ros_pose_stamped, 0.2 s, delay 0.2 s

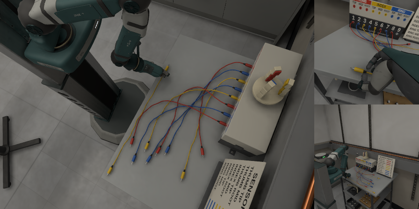R 389 114 18, 15 45 -88, 95 -31 0, 9, tips 18 30 107, 18 65 108, 6 44 74. Base. Camera 642 -305 945, -22 25 -94, 94 33 -13
pose: {position: {x: 0.3893, y: 0.1142, z: 0.0176}, orientation: {x: -0.787, y: -0.568, z: -0.196, w: 0.142}}
gripper: {position: 0.0094}
thumb: {thumb_x: 0.0179, thumb_y: 0.0298, thumb_z: 0.1067}
index: {index_x: 0.0175, index_y: 0.0647, index_z: 0.1077}
middle: {middle_x: 0.0062, middle_y: 0.0436, middle_z: 0.0742}
base: {forward: 0.0000, left: 0.0000, turn_left: 0.000}

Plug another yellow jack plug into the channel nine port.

pose: {position: {x: 0.4040, y: 0.1286, z: 0.0056}, orientation: {x: -0.779, y: -0.578, z: -0.194, w: 0.144}}
index: {index_x: 0.0174, index_y: 0.0644, index_z: 0.1076}
middle: {middle_x: 0.0062, middle_y: 0.0439, middle_z: 0.0740}
